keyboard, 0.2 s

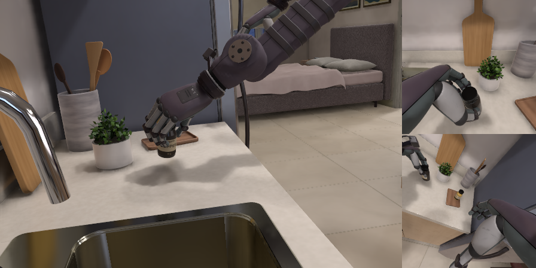R 169 72 1050, 0 100 0, -100 0 10, 114, tips 15 -24 137, 21 109 141, 4 109 141, -13 110 136, -28 111 118. L -95 204 770, -36 81 45, 87 11 49, 35, tips 15 -15 139, 21 -65 141, 4 -65 140, -12 -59 136, -27 -62 121. Camera 288, -2 27 96, 100 8 0

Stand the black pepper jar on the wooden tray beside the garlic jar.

L> d3 r8 w28 k2 l1 x15
